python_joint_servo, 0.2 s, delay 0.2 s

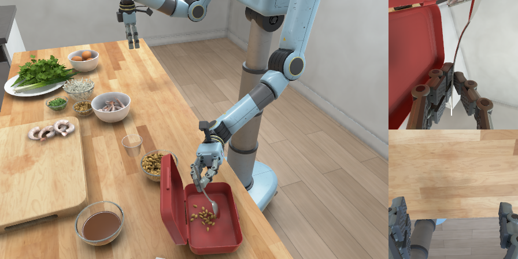R joints 29 0 85 0 -114 0, 516 -241 200, 0 0 -100, 0 -100 0, 104. L joints 12 17 50 -100 -49 -71, 521 593 141, 59 81 4, -77 55 32, 0. Torso joints 707. Camera 732 1057 703, -30 -74 -61, -93 36 2
right.servo_j([0.510, 0.000, 1.489, -0.001, -1.998, 0.000])
right.gripper.move(0.104)
left.servo_j([0.215, 0.298, 0.875, -1.744, -0.857, -1.238])
left.gripper.move(0.000)
torso.move(0.707)

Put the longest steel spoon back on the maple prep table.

right.servo_j([0.510, 0.000, 1.488, 0.000, -1.998, 0.000])
left.servo_j([0.236, 0.287, 0.839, -1.771, -0.859, -1.292])
